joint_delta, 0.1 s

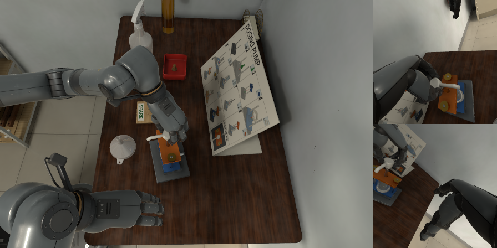R joints 86 77 -55 122 -107 92 -106, 484 -126 283, 5 -2 -100, 98 -18 6, 96, tips 17 -13 122, 29 103 124, 6 107 125, -18 107 121. L joints 53 29 -21 100 61 -94 -2, 609 55 228, -2 1 -100, -56 83 2, 24, tips 16 -27 123, 25 -67 125, 6 -69 125, -14 -58 121. Torso joints 545. Camera 555 -217 844, 17 42 -89, 96 -27 5

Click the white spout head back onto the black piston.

Rt500500500i500503499m500500500r500500500 L493501498503497504500485t509457479i497530487m500518493r500500500
